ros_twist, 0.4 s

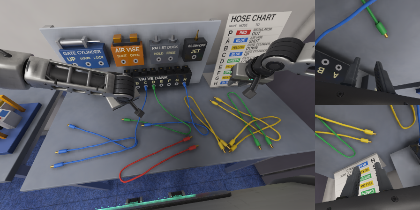R 449 -379 179, 47 -17 -87, 34 94 0, 30. L 467 102 95, 45 22 -86, -45 89 -1, 30. Base. Head -7 52. Camera 115 -9 513, 61 -8 -79, -12 -99 0

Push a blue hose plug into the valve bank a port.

right_twist: {linear: {x: 0.000, y: 0.000, z: 0.000}, angular: {x: 0.00, y: 0.00, z: 0.00}}
right_gripper: {position: 0.030}
left_twist: {linear: {x: -0.133, y: 0.187, z: -0.017}, angular: {x: 0.00, y: -0.01, z: 0.82}}
left_gripper: {position: 0.030}
cmd_vel: {linear: {x: 0.000, y: 0.000}, angular: {z: 0.000}}
head: {pan: 0.00, tilt: 0.00}
